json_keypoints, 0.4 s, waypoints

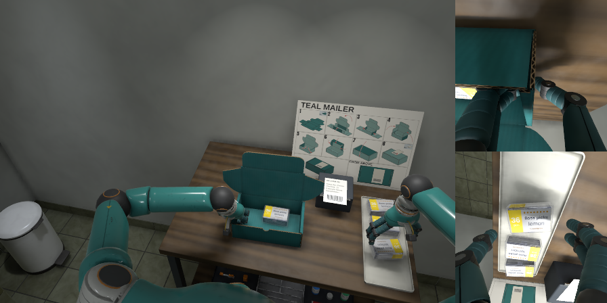R 527 -370 887, 8 2 -100, -27 96 0, 103, tips 0 -60 146, 12 59 147, -12 59 147. L 540 114 833, 45 -3 -89, 0 100 -3, 4, tips 0 10 145, 12 -11 147, -12 -10 146. Base. Camera -189 -107 1791, 72 23 -65, 26 -96 -6
{"right": {"points": [517.7, -372.1, 1006.6, 543.5, -429.2, 887.3, 510.9, -310.9, 886.7], "thumb": [0.0, -60.5, 145.8], "index": [11.5, 59.4, 146.8], "middle": [-11.5, 59.3, 146.5]}, "left": {"points": [486.0, 117.4, 940.0, 539.9, 125.7, 832.5, 539.9, 102.0, 833.2], "thumb": [0.0, 10.3, 144.8], "index": [11.5, -10.6, 146.5], "middle": [-11.5, -10.3, 145.9]}, "base": [0.0, 0.0, 0.000]}

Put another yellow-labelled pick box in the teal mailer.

{"right": {"points": [523.7, -372.1, 946.6, 549.5, -429.8, 827.3, 516.8, -310.6, 826.7], "thumb": [0.0, -61.2, 145.7], "index": [11.5, 59.5, 146.7], "middle": [-11.5, 59.6, 146.5]}, "left": {"points": [486.1, 117.3, 939.9, 540.0, 123.9, 832.4, 540.0, 103.9, 833.0], "thumb": [0.0, -6.6, 136.8], "index": [11.5, 6.4, 138.5], "middle": [-11.5, 3.8, 140.1]}, "base": [0.0, 0.1, 0.000]}
